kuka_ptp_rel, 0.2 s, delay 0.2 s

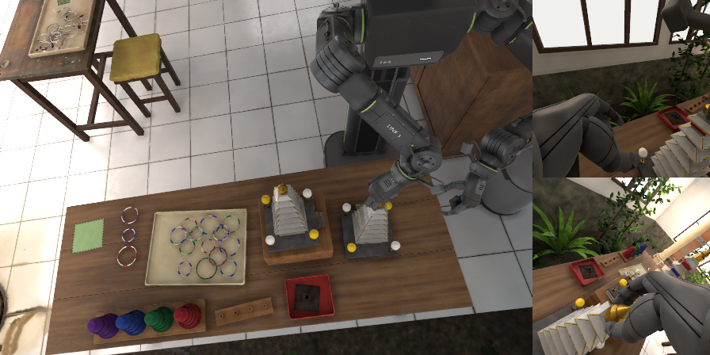R joints 123 8 -136 91 97 -79 134, 553 -119 1125, 0 0 -100, 42 -91 0, 24, tips 14 21 105, 20 57 105, 5 57 105, -9 36 47, -18 36 43. L joints 68 45 -74 110 51 -48 86, 557 45 1115, 2 -64 -77, -100 -3 0, 28, tips 12 -11 104, 12 -67 105, 5 -36 62, -8 -34 55, -18 -33 50. Torso joints 844. Base. Camera 892 -303 2073, -41 -13 -90, -1 99 -14

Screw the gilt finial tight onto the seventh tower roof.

R: PTP_REL {A1 -3.14, A2 11.10, A3 4.64, A4 4.75, A5 -11.25, A6 8.13, A7 -20.13}
R: GRIP(32.5)
R: SET_ring({ring_x 0.0, ring_y -0.5, ring_z 1.6})
R: SET_little({little_x 0.5, little_y -0.6, little_z 2.1})
L: PTP_REL {A1 -0.03, A2 -0.03, A3 -0.03, A4 -0.19, A5 0.09, A6 0.13, A7 -0.14}
